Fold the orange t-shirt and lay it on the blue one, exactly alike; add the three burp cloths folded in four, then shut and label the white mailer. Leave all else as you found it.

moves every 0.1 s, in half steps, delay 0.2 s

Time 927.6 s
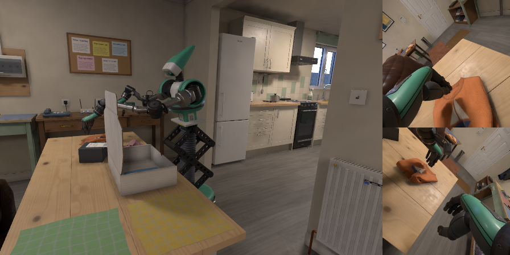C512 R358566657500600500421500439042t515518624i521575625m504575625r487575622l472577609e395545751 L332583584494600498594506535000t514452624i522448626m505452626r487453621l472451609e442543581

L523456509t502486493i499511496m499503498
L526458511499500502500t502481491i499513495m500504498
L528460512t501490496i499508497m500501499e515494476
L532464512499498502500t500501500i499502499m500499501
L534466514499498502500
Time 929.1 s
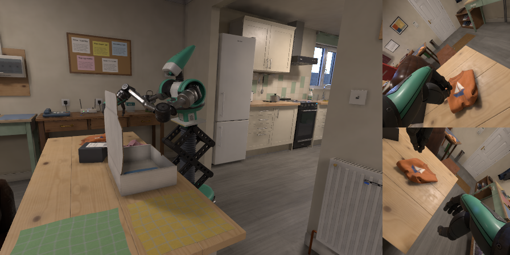C512 R358566657500600500421500439042t515518624i521575625m504575625r487575622l472577609e395545751 L362559596487599494591514540000t514456622i523448626m503450625r487449621l472447609e456545564

L551518524501498498500
L548522522
L546522521500498500500m501500500
L544524520500496500500
L541526518m501501500
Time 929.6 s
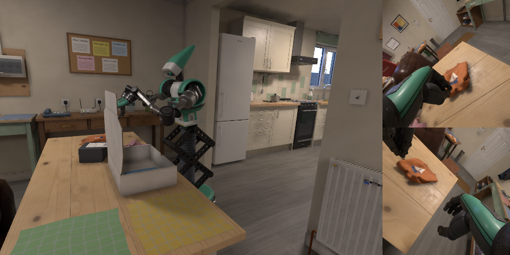C512 R358566657500600500421500439042t515518624i521575625m504575625r487575622l472577609e395545751 L376563602487599495590514542000t514456622i522448626m503450625r487449621l472447609e463550562

L536530517
L535532516499498497500e519510495
L535534516e518510497
L531536514500498500500t500498500e520514498
L529536513500498500500
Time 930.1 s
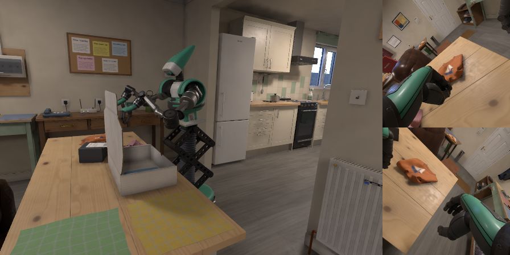C512 R358566657500600500421500439042t515518624i521575625m504575625r487575622l472577609e395545751 L386571607488599494589514544000t514456622i522448626m504450625r487449621l472447609e469554561

L528534512500498500500
L524534510500498500500
L522534511
L520532510
L520530510
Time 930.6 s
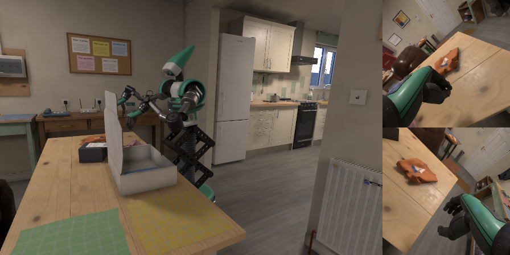C512 R358566657500600500421500439042t515518624i521575625m504575625r487575622l472577609e395545751 L394581610488599494588514545000t514456623i522448626m504450625r487449621l472447609e474559560

L518530509
L515530507
L513528506
L511522505t500499499
L508512502
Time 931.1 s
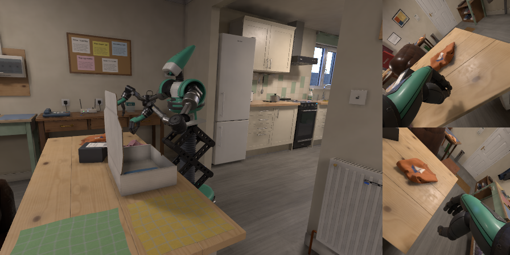C512 R358566657500600500420500439042t515518624i521575625m504575625r487575622l472577609e395545751 L398590612488599494588514545000t514456623i522448626m504450625r487449621l472447609e479562561

L503504502
hold
hold
B501500500
B507500500
B515500500
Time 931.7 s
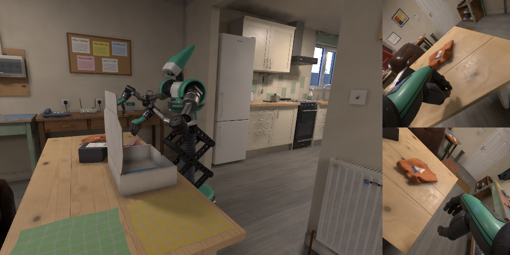C512 R358566657500600500420500439042t515518624i521575625m504575625r487575622l472577609e395545751 L400592613488599494588514545000t514456622i522448626m504450625r487449621l472447609e481563561

B520500500
B518500500
hold
hold
hold
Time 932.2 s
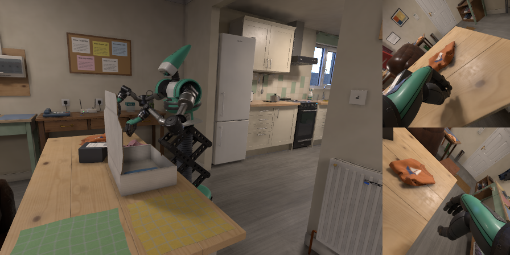C512 R350567653501600500420501439042t515518624i521575625m504575625r487575622l472577609e388545748 L392592609488599494588513545000t514456622i522448626m504450625r487449621l472447609e474563558

hold
hold
Lt500498500
hold
hold
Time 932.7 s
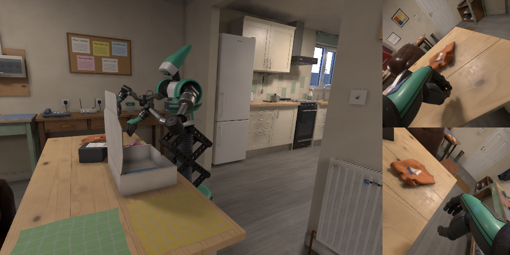C512 R352566654500600500420500439042t515518624i521575625m504575625r487575622l472577609e388545748 L393592609488599494588514545000t514456622i522448626m504450625r487449621l472447609e474563558

Li499503499
hold
L498498499i500502499
L490488497501500498500t500503500i500498500m500497500r500496501l500496500
L482476491501502498500t500513501i501489501m500493499r500491501l499491501
